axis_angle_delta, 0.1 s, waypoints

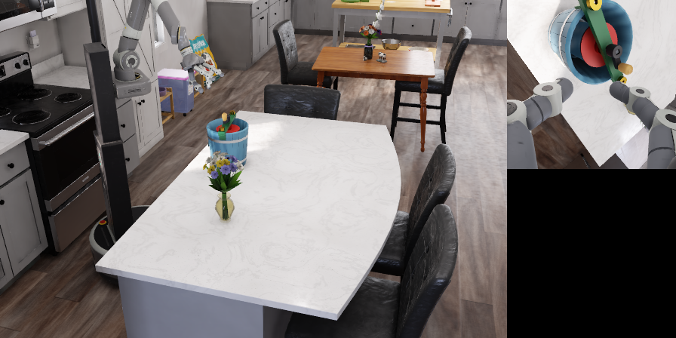R 324 -484 374, 25 -46 -85, 33 -78 52, 42, tips 0 -34 175, 30 125 157, 0 32 178, -30 124 157. Base. Camera -537 -2919 1234, 37 81 -46, 90 -43 -1

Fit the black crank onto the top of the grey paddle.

position: 0.1 0.0 -0.1; gripper: 4.2; thumb: 0.0 0.0 0.0; index: 0.0 0.0 0.0; middle: 0.0 0.0 0.0
base: 0.0 0.0 0.0
